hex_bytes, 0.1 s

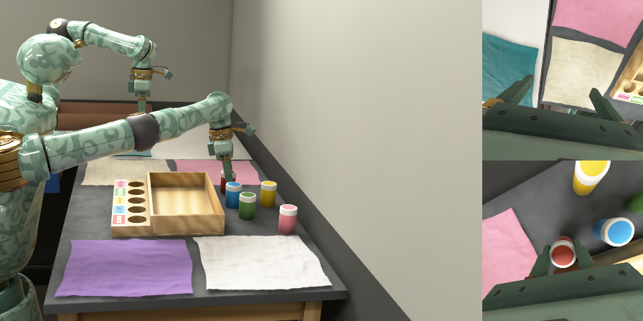R -1 530 1556, 22 97 0, 1 -1 -100, 43. L -295 415 1781, 0 100 0, 19 0 -98, 110. Base. Camera 585, 2 29 96, 100 -6 0

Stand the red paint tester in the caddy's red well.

81F805778800800800A93800800800800800800000800800800
